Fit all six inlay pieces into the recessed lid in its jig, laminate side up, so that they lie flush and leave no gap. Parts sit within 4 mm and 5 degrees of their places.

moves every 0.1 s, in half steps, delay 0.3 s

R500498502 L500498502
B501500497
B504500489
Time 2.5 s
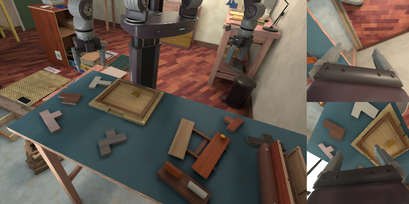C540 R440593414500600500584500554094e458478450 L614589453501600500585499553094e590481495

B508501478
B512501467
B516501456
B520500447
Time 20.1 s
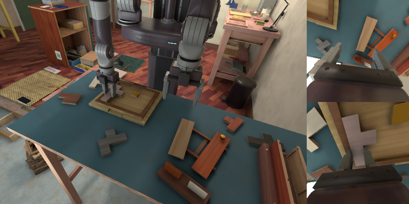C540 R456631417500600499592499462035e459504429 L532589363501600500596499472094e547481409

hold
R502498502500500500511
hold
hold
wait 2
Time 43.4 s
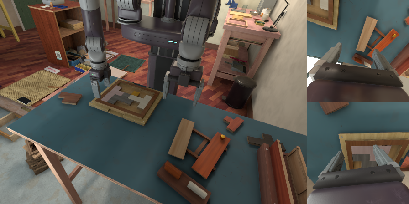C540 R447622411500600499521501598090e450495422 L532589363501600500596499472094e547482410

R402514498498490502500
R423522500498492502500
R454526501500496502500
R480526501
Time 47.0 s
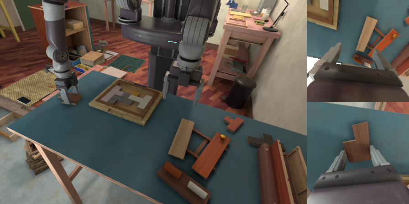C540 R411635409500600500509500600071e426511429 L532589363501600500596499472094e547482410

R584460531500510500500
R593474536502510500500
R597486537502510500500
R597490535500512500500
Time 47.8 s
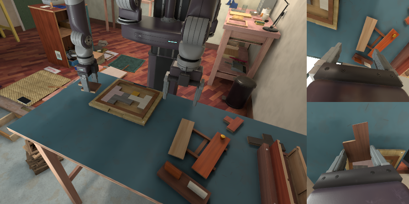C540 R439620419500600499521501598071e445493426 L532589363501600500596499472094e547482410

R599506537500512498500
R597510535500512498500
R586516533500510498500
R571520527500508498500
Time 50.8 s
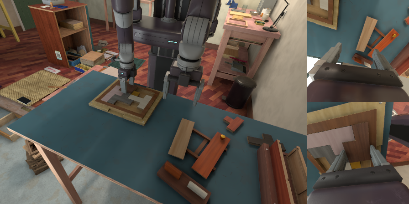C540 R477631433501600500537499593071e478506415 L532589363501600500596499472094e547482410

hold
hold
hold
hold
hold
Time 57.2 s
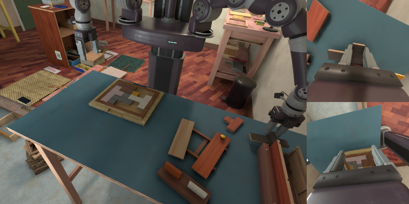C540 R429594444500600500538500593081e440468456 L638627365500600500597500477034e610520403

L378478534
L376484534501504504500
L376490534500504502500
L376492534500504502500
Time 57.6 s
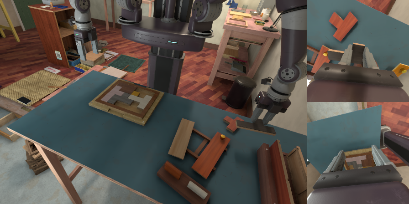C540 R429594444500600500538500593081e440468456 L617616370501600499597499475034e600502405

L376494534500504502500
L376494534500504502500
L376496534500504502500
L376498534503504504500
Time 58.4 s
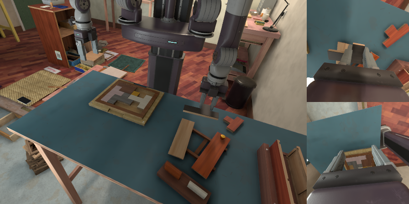C540 R429594444500600500538500593081e441468456 L560613385501600500595499469034e562489407

L376506532501504504500
L376508534501504504500
L376510534500504502500
L374512533500504502500
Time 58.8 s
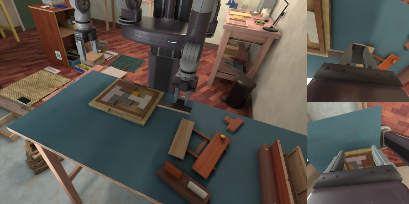C540 R429594444500600500538500593081e441468456 L534615392501600500594499467034e542490411

L376516532501504504500
L378520532501504504500
L393526529
L417530524500502502500
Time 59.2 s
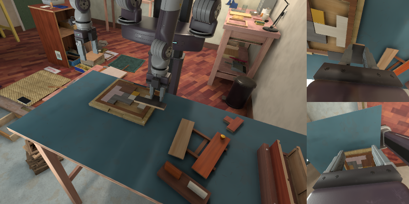C540 R429594444500600500538500593081e441468456 L507618399501600500593499464034e524494418

L454534516
L483532507
L498520502
hold
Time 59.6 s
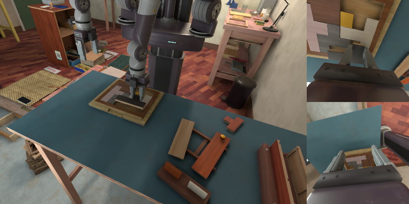C540 R429594444500600500538500593081e441468456 L490624404501600500593499463034e512503422

hold
L500498502
hold
hold
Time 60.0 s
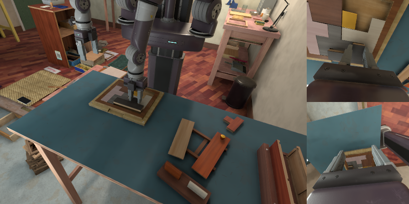C540 R429594444500600500538500593081e441468456 L489627404500600500593500462034e512505421

hold
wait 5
L502500500
L502502498500502502500
L502504498
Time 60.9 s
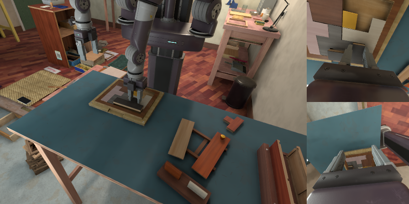C540 R429594444500600500538500593081e441468456 L489627404500600500593500462034e511505421

L502504500
L502504502
L502504502
L502504502
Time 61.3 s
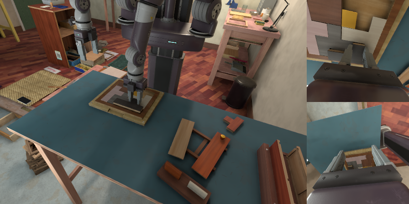C540 R429594444500600500538500593081e441468456 L489629403500600500592501462034e511506421

L502504502
L502504502
L502504502
L502504502
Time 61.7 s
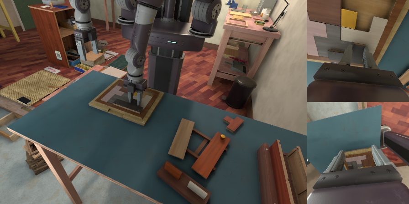C540 R429594444500600500538500593081e441468456 L489630404500600500592500462034e511508420

hold
hold
hold
hold
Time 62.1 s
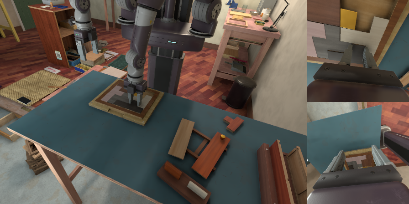C540 R429594444500600500538500593081e441468456 L489631404499600500592501462034e511509420

hold
L504496501
hold
L502496502
hold
hold
L502498500500500500511
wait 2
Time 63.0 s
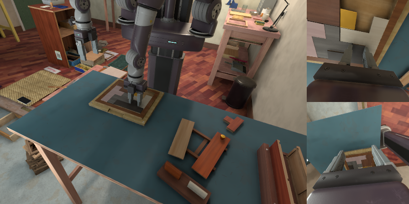C540 R429594444500600500538500593081e441468456 L489631404499600500592501462034e511508420

hold
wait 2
L509474503500502502540
L522454500500502502540
L558456495500506500540
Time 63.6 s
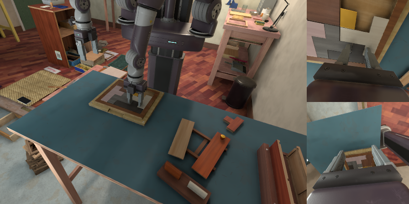C540 R429594444500600500538500593081e441468456 L489631403500600500592500462045e511509420

L593472489500510498540
L611482486500510498540
L615488485500510500540
L613492486500512500536
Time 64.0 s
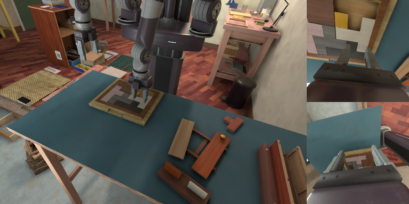C540 R429594444500600500538500593081e441468456 L497624402499600500591501458045e515502420

L613494488500512498500
L615494487500512498500
L615496487500512498500
L615500487500510498500
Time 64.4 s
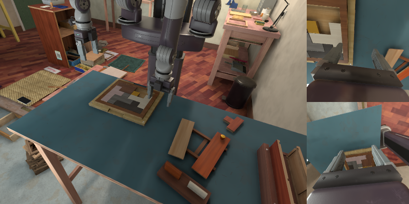C540 R429594444500600500538500593081e441468456 L520622399499600500587501451089e530496414

L615500487500510500500
L615502487500512500500
L617502487498512498500
L618504489500512498500
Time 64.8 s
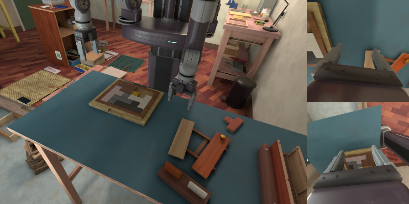C540 R429594444500600500538500593081e441468456 L547621395499600501582501443089e552495409

L615506487500512498500
L615506485500510498500
L615508487500510498500
L615510487500512498500
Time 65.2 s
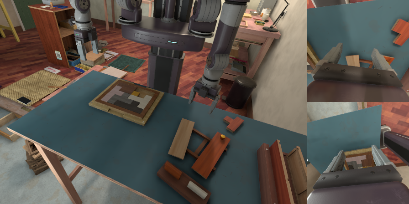C540 R429594444500600500538500593081e441468456 L571622391499600500577501436089e570496407

L613512488500512498500
L599518488500510498500
L581522489500508498500
L552526494
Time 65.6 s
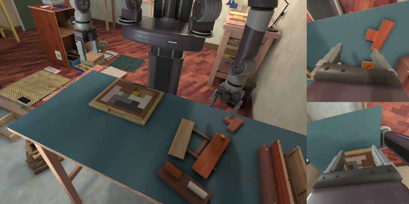C540 R429594444500600500538500593081e441468456 L594624388499600500571501430089e587500407

L524526498
L508518501
hold
hold
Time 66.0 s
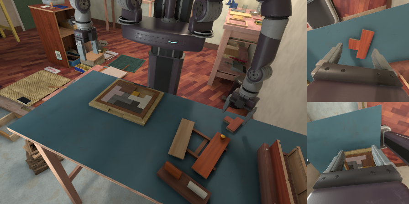C540 R429594444500600500538500593081e440468456 L605629386499600500569501427089e595506406

hold
hold
hold
hold
hold
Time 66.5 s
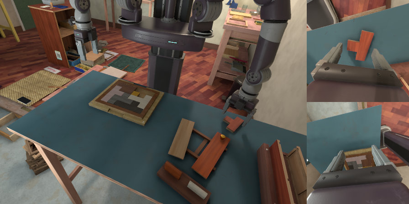C540 R429594444500600500538500593081e441468456 L606630386500600500569500427089e595506406

L502512500498502500500
L502522498498504500500
L502522500
L502516500
L502508502
hold
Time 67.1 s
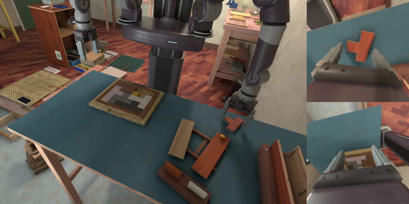C540 R429594444500600500538500593081e441468456 L605633385500600499568500426089e596510405

hold
hold
L502500502500500502474
hold
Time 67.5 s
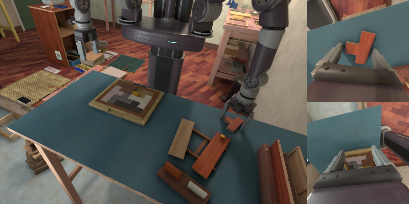C540 R429594444500600500538500593081e441468456 L605635386500600499568500426089e596511405

hold
hold
hold
hold
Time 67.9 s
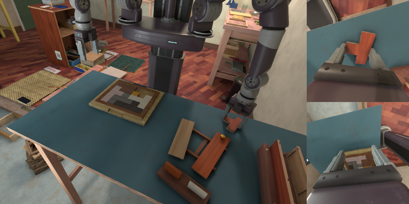C540 R429594444500600500538500593081e441468456 L605635386499600500568500426071e596511405

L500470502500500500490
L492444503500496500500
L456442517500476500500e460446517
L416454532500454500500e436452516
L395468539502444500500
L387478543502440502500
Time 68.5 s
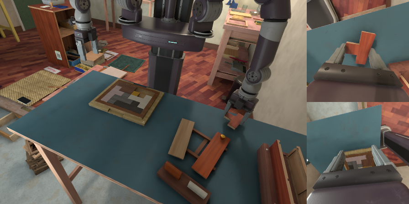C540 R429594444500600500538500593081e441468456 L602627387500600499573500431070e592503408

L385488543500438502500
L387490543500438502500
L387492541500438502500
L387494541500438502500
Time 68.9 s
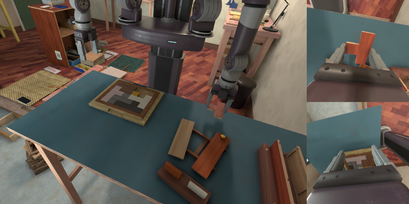C540 R429594444500600500538500593081e440468456 L581622394501600499593499463070e580497409

L385494539500438502500
L383494541501438504500
L383498541501438504500
L385500539501438504500
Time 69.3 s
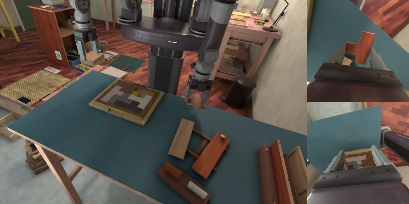C540 R429594444500600500538500593081e440468456 L557621403501600499600499508070e560494411

L385502539501438504500
L383502539501438504500
L383504541501438504500
L385508541501440504500
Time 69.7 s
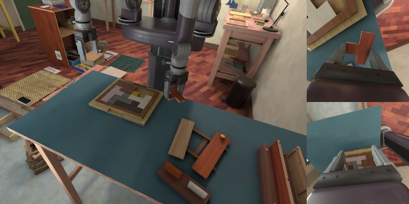C540 R429594444500600500538500593081e441468456 L532621412501600499586499551070e539494419

L399512537501446504500
L418516530500456502500
L449520520500472502500
L476524512500486502500
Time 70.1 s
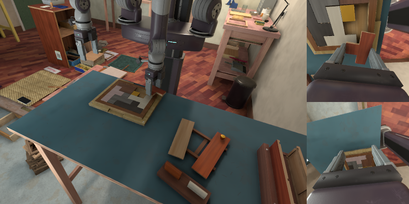C540 R429594444500600500538500593081e441468456 L505623422501600500552500586070e513496427

L493516505
L500504502500498502500
hold
hold
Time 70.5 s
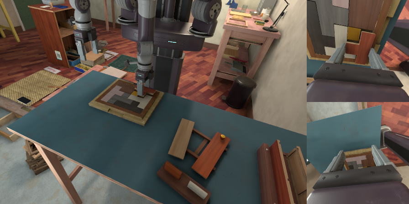C540 R429594444500600500538500593081e441468456 L498627424500600500540500592070e507500429

hold
hold
L505500503
L507502503
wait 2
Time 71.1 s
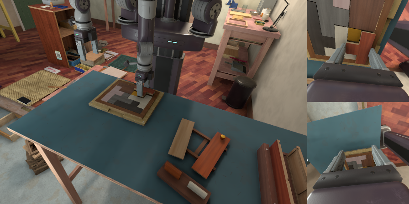C540 R429594444500600500538500593081e441468456 L498628424500600500539500592070e507501429

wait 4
L503500504
L503502504
L503504504
L503504504
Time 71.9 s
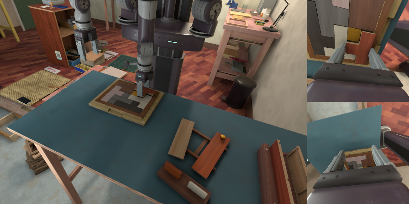C540 R429594444500600500538500593081e441468456 L498628424500600500539500592070e507501429

L505504503
L504504501
L504504501
L505506503498500500500
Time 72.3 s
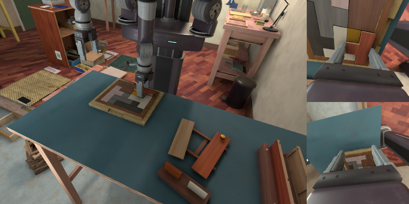C540 R429594444500600500538500593081e441468456 L498629425500600500539500592070e506502430

L505506503
L505504503
L504502501
hold
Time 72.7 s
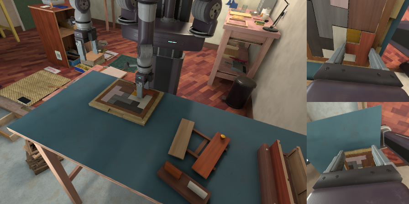C540 R429594444500600500538500593081e441468456 L498631424500600499539501592070e507504430

hold
hold
L503498504500500502511
hold
L505500503500500500500
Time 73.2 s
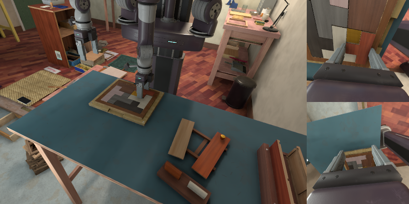C540 R429594444500600500538500593081e441468456 L498631424500600499539501592070e507504430

hold
hold
L504498501
hold
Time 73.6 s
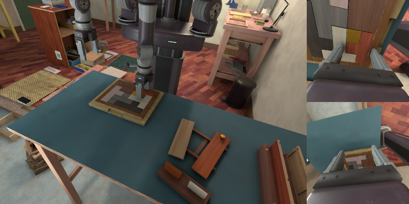C540 R429594444500600500538500593081e441468456 L498631425500600500539501592081e507504430

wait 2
L505476503500500500513
L507452503
L520432499
L539424494
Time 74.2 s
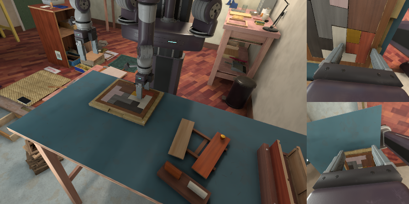C540 R429594444500600500538500593081e441468456 L498631424500600500539500592081e507504430

L563430488
L578444483
L590454481
L594462481
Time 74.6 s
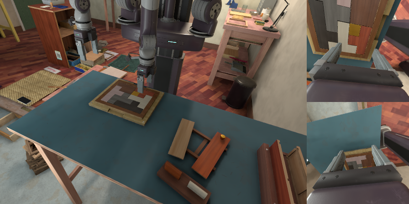C540 R429594444500600500538500593081e441468456 L501618423500600499539501592094e510491429

L594466481
L590468481
L576474484
L557482489
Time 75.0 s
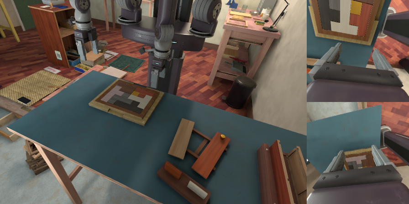C540 R429594444500600500538500593081e441468456 L520606418499600500539501592094e530479425

L532492495
hold
L505500503
hold
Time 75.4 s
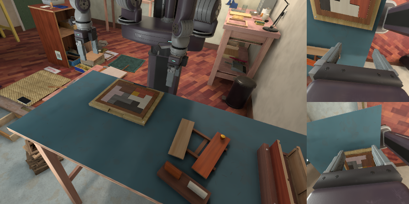C540 R429594444500600500538500593081e440468456 L533601414499600500539500592094e540474423

hold
hold
hold
hold
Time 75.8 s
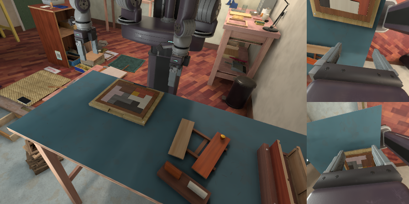C540 R429594444500600500538500593081e441468456 L534601414500600500539500592094e540474423

hold
hold
hold
hold
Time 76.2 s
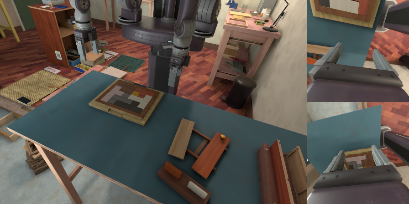C540 R429594444500600500538500593081e441468456 L534601414500600500539500592094e540474423

hold
hold
hold
hold
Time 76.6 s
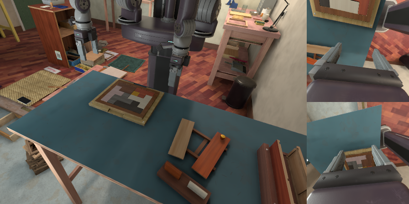C540 R429594444500600500538500593081e441468456 L534601414500600500539500592094e540474423

done
